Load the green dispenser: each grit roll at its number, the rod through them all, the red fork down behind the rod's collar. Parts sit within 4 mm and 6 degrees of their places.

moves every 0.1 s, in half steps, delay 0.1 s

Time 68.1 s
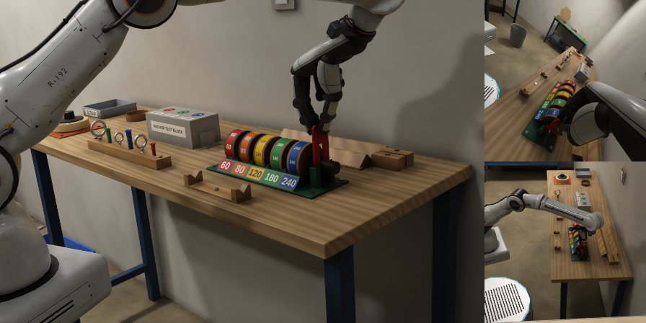C517 R532574528499600504431497572000t521556676i534577678m509576677r486560579l469560572e463501470

R498530499
R498528499
R498522499
R498516499
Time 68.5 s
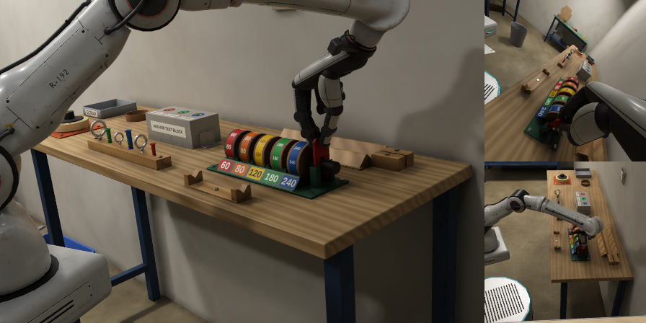C517 R532580528499600504431496572000t521556676i534577678m509576677r486560579l469560572e463502470

R498508499
hold
hold
R498496499t502513495i498493497m500493497
R499494498t500499500i500499500m500499500
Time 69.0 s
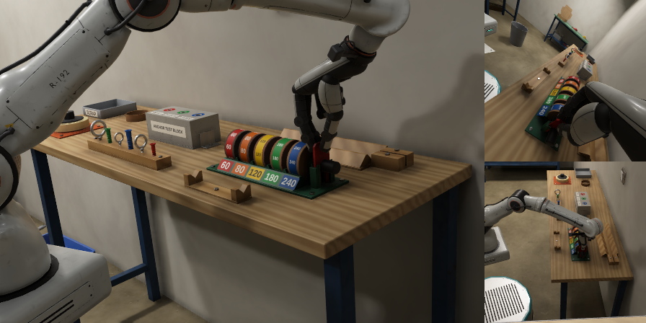C517 R532581528499600504431497572000t521555676i534577678m509577678r486560579l469560572e463502470

R501488496i500501500m500501500
R499480496t500499500i500502500m500502500
R496466495t500499500i500502500m500502500
R494454493500502500500t500501500i500499500m500499500
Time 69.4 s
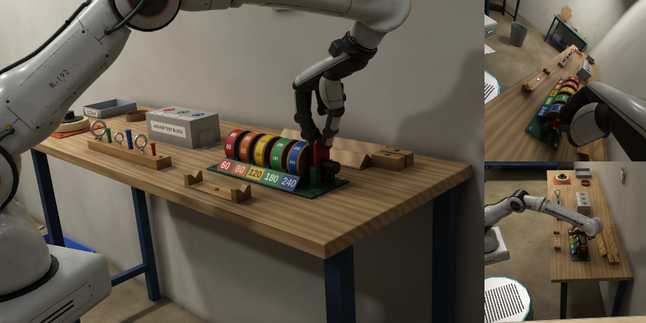C517 R532577528499600504431496572005t521553676i534579678m509579678r486560579l469560572e463502470

R482442482500512500500t500496500i500505500m500505500r500499501l500499501
R470432471500524500500t500489500i500511500m500511500r500500505l501498505
R461422462500532500500t500484500i499514500m500517500r500498505l501498504
R458424458500532500500t500482500i500517500m500518500r500498510l501498507
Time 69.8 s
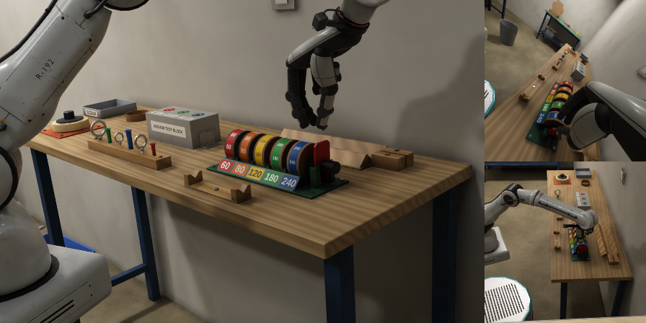C517 R527564522500600504443497582025t521543676i534589678m509590678r486559584l469558576e453490464

R463436467500526500500i500513500l500499505
R474454476498518501500r500499506l500500504
R486478489m500502500r500500503l501500502
R494492495500502500500r500500503l501500502
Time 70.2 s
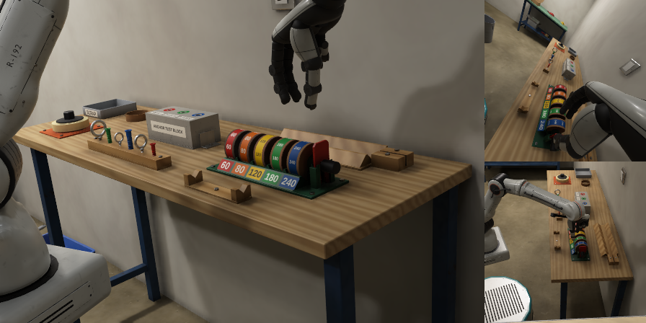C517 R522554517501600504455497589049t521531676i534602678m509602678r486557592l469557581e442482459

Rr500500502l501500502
Rl500499502
R498500501
hold
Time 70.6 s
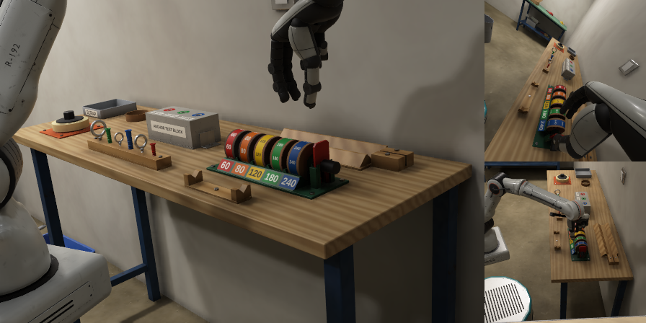C517 R522554517501600504456497590050t521531676i534602678m509602678r486557594l469556584e442481459

Rl501500501
R498498499
hold
hold
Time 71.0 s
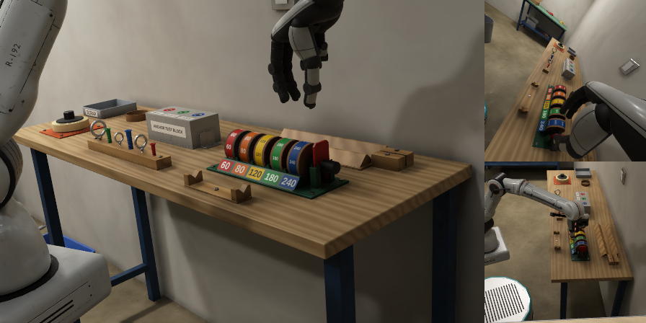C517 R522554517501600504456497590050t521531676i534602678m509602678r486557594l470556585e442482459

hold
hold
hold
hold
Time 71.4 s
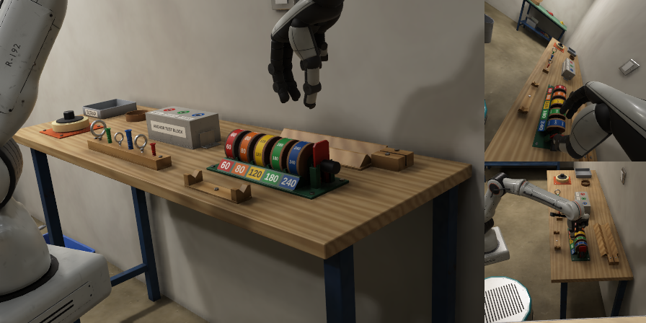C517 R522554517501600504456497590050t521531676i534602678m509602678r486557594l470556585e442482459

hold
hold
hold
hold
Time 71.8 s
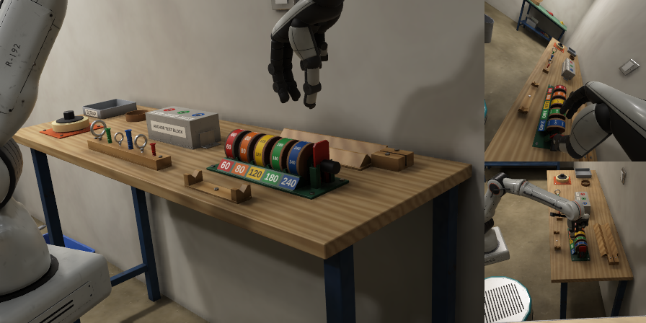C517 R522554517501600504456497590050t521531676i534602678m509602678r486557594l470556585e442482459

done
